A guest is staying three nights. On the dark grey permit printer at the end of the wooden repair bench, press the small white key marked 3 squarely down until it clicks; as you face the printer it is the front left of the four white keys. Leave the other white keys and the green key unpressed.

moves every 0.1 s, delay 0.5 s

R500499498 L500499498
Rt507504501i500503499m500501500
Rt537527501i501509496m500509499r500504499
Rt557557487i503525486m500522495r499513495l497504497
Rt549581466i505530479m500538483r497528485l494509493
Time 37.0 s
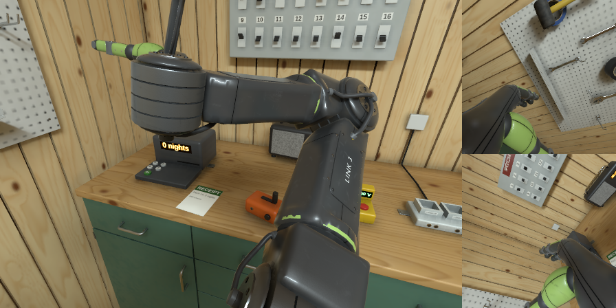C526 R462505355420483557553520582096t515488623i521606624m504606625r487607622l472604602e547527343 L405529254490488599596474506096t515512623i521394624m504394625r487393622l472396602e402586172

Rt509585453i504527478m500534480r496530480l490516486
Rt485559465i503515485m501521484l491516485
Rt480529482i501505495m501508492r498509492l495507493 L500500499
Rt489509496i499500500m500501499l498502497
Rt495494506i493477517m499479514r500489509l499499501
Rt492479512i491443526m499426519r502449521l502477512
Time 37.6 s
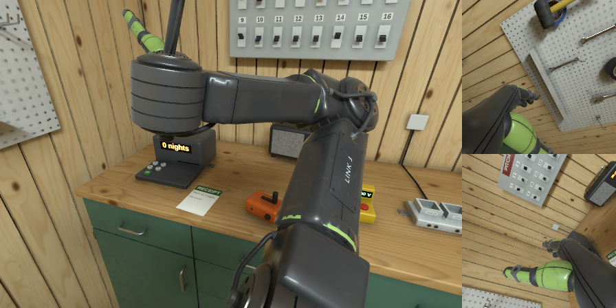C526 R462505355420483557554520582063t580558602i525632609m504639615r485629612l468609599e547527343 L405529254490488599596474506096t515512623i521394624m504394625r487393622l472396602e402586172

Rt483465511i493423518m501400484r505410499l510438506
Rt471457500i498441504m503423455r506417459l515426476
Rt473465493i500470497m502468456r506455447l511451456
Rt482478494i500492498l507484468
Rt493491497i500497499m500499494l503499488
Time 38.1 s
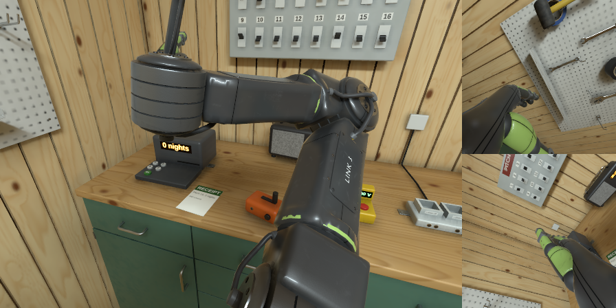C526 R462505355420483557554520582018t557597581i521623615m504637615r483634607l461617592e547527343 L405529254490488599596474506096t515512623i521394624m504394625r487393622l472396602e402586172

Ri501496499l501500495
R499502502501499498500t498498499i500497499e502503499
R496507506502499495500t497499499i500498499e506505500
R494513511502498491500t499499498e506512504
R492518516503497487500t499500499e504524510
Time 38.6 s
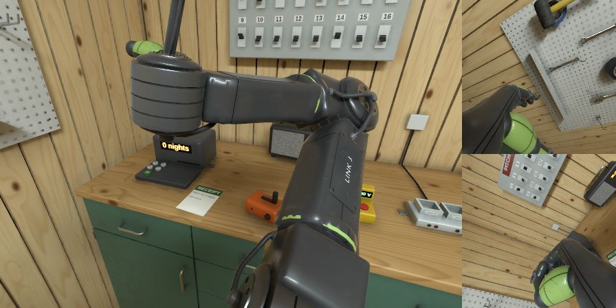C526 R462505355420483557554520582000t524546583i516552626m506543576r490541567l477538564e547527343 L405529254490488599596474506096t515512623i521394624m504394625r487393622l472396602e402586172

R490523521504496485500e502534513
R489525523504495483500e504534510
R488525524504495482500e509519501
R488525524505496482500e513504494
R488525524505496482500
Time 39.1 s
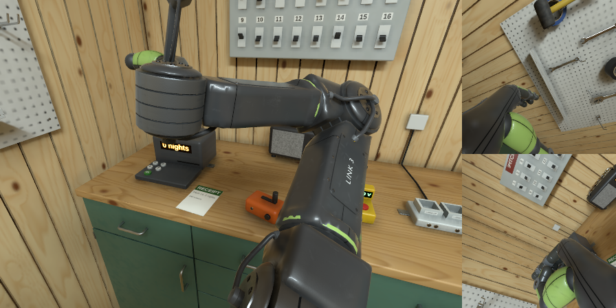C526 R460510359417490555553513584000t522544581i517548624m506543575r490541566l478538560e549533345 L405529254490488599596474506096t515512623i521394624m504394625r487393622l472396602e402586173

R488525525504495482500
R488525527504496483500
R488526528504496483500
R487525529504495482500
R486524529505495482500e492501505
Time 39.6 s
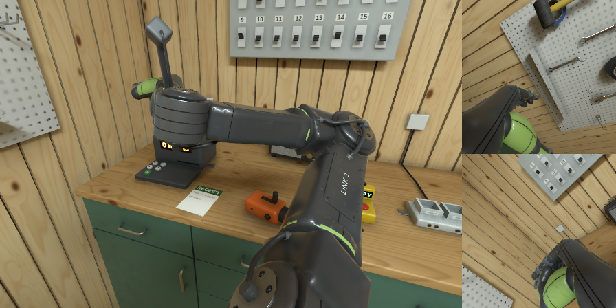C526 R453525372413513547546489588000t521544580i517548624m506543575r490541566l478538560e553541345 L405529254490488599596474506096t515512623i521394624m504394625r487393622l472396602e402586172

R486524529505496482500e488506509
R486524530504496482500
R485524532504496482500
R485524533505496482500
R484524533505495483500
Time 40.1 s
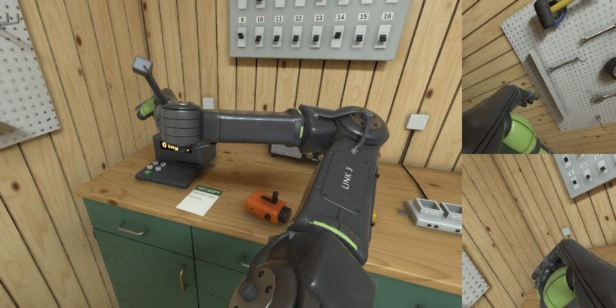C526 R446540387417538541531470590000t521544580i517548624m506543575r490541566l478538560e553539345 L405529254490488599596474506096t515512623i521394624m504394625r487393622l472396602e402586172

R483523534505495483500
R484522535504496483500
R487522535504497484500e461572514
R488524536504497485500
R484522536504496485500
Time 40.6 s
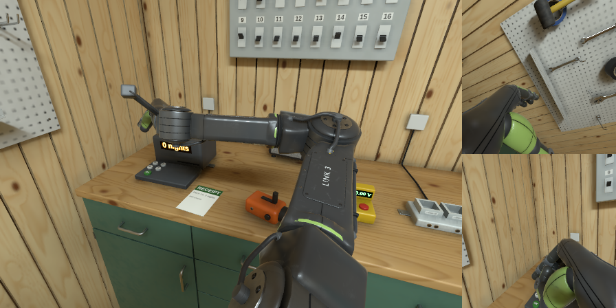C526 R439555405431561539510455589000t521544580i517548624m506543575r490541566l478538560e544545351 L405529254490488599596473506096t515512623i521394624m504394625r487393622l472396602e402586172

R483525539504496484500
R483526540505496484500
R484528539505496484500
R487529534504497486500
R490528527504497489500e466493497
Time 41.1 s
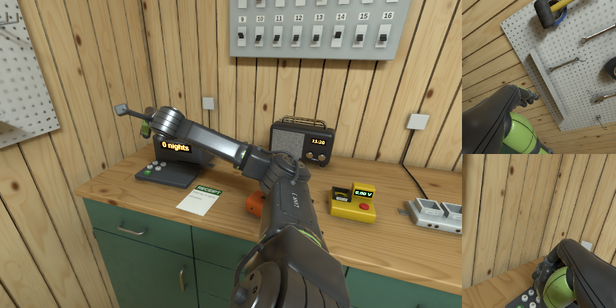C526 R432568424449577539488449585000t521544580i517548624m506543575r490541566l478538560e523573357 L405529254490488599596473506096t515512623i521394624m504394625r487393622l472396602e402586172

R493525519503498491500e475489497
R496520514503499493500e479490497
R498515508502500496500
R499509504501500498500
hold
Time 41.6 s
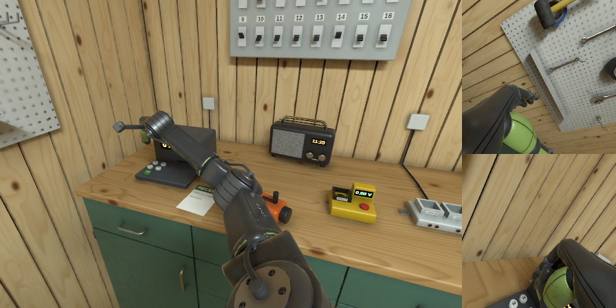C526 R424585445470586541466450580000t521544580i517548624m506543575r490541566l478538560e500575356 L405529254490488599596473507096t515512623i521394624m504394625r487393622l472396602e403586172

R501499499
hold
hold
hold
hold
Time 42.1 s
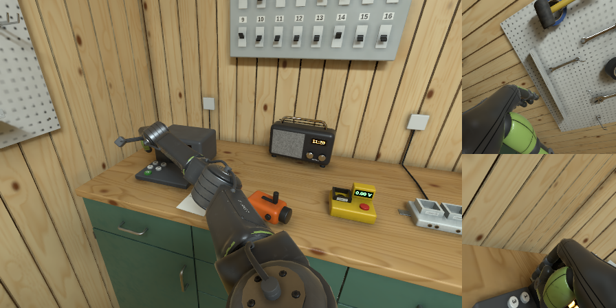C526 R421594451477587543459451577000t521544580i517548624m506543575r490541566l478538560e493573355 L405529254490488599596473506096t515512623i521394624m504394625r487393622l472396602e403586172

R502498497
R502497497
hold
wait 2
R502509497
R503520496e508505501
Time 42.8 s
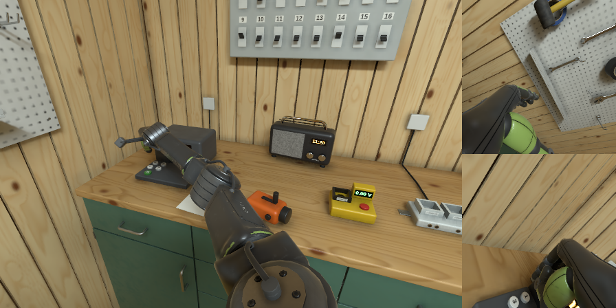C526 R422594451477587543460451577000t521544580i517548624m506543575r490541566l478538560e494573355 L405529254490488599596473506096t515512623i521394624m504394625r487393622l472396602e403586172

R504526496
R503525497
R502521497
R501515498
R501510498
